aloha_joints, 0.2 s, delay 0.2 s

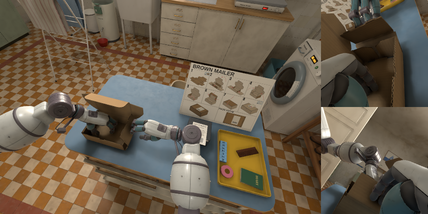R joints 57 27 -20 72 114 -82 -80, 743 -129 86, -1 71 -71, 2 71 71, 36, tips 22 30 153, 30 85 155, 5 87 155. L joints 63 31 -44 95 61 -69 -20, 732 63 23, 0 -1 -100, -50 86 0, 50, tips 21 -22 153, 30 -93 155, 6 -93 154. Torso joints 469. Base. Camera 443 -297 730, 60 14 -79, 28 -96 5
[1.100, 0.547, -0.761, 1.666, 1.061, -1.196, -0.342, 0.42, 0.021, -0.022, 0.153, 0.030, -0.093, 0.155, 0.006, -0.093, 0.154, 0.996, 0.465, -0.345, 1.263, 1.985, -1.436, -1.389, 0.30, 0.022, 0.030, 0.153, 0.030, 0.085, 0.155, 0.005, 0.087, 0.155, 0.469, 0.000, 0.000, 0.000]

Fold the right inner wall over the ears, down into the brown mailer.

[1.094, 0.546, -0.767, 1.656, 1.055, -1.185, -0.357, 0.41, 0.018, -0.025, 0.152, 0.031, -0.095, 0.156, 0.006, -0.093, 0.154, 1.000, 0.441, -0.369, 1.279, 1.979, -1.397, -1.380, 0.31, 0.022, 0.030, 0.153, 0.030, 0.087, 0.155, 0.006, 0.087, 0.155, 0.468, 0.000, 0.000, 0.000]
